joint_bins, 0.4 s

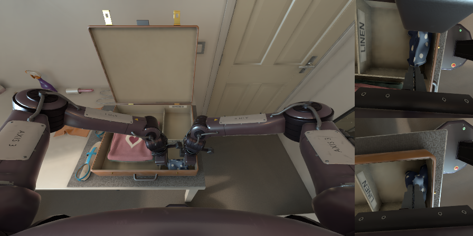R joints 75 26 -111 98 -56 -15 69, 390 -43 129, 0 14 -99, -100 -1 0, 2. L joints 83 25 -121 101 -49 -11 73, 390 58 129, 0 -14 -99, -100 -1 0, 2. Torso joints 891. Base. Head 0 52. Camera 132 0 815, 62 0 -79, 0 -100 0

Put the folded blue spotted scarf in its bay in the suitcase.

123 120 128 102 132 140 114 0 122 121 128 104 131 140 117 0 128 128 128 128 128 128
